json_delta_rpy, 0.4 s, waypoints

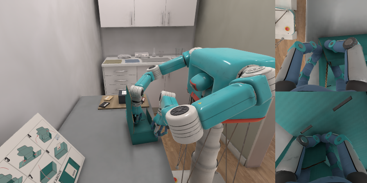R 482 -44 819, 7 0 -100, -31 95 -2, 0, tips 0 -7 123, 8 0 122, 0 7 123, -7 0 123. L 359 109 841, 19 9 -98, 55 82 18, 11, tips 0 17 119, 5 0 115, 0 -7 116, -17 0 119. Base. Camera 476 745 1374, -2 -92 -40, -100 2 -1

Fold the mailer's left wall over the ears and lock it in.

{"right": {"position": {"x": -1.3, "y": -16.7, "z": 6.7}, "rotation": {"roll": -0.7, "pitch": -0.7, "yaw": 17.3}, "thumb": {"thumb_x": -2.0, "thumb_y": 20.3, "thumb_z": -13.4}, "index": {"index_x": -29.5, "index_y": 1.0, "index_z": -26.0}, "middle": {"middle_x": -3.0, "middle_y": -36.3, "middle_z": -36.9}, "ring": {"ring_x": 30.0, "ring_y": 1.0, "ring_z": -23.0}}, "left": {"position": {"x": 0.3, "y": -0.3, "z": -0.1}, "rotation": {"roll": 0.1, "pitch": 0.0, "yaw": 0.2}, "grip": 0.00, "thumb": {"thumb_x": 0.0, "thumb_y": -12.7, "thumb_z": -7.3}, "index": {"index_x": -10.5, "index_y": 0.0, "index_z": -7.8}, "middle": {"middle_x": 0.0, "middle_y": 12.0, "middle_z": -8.0}, "ring": {"ring_x": 20.0, "ring_y": 0.0, "ring_z": -12.0}}}
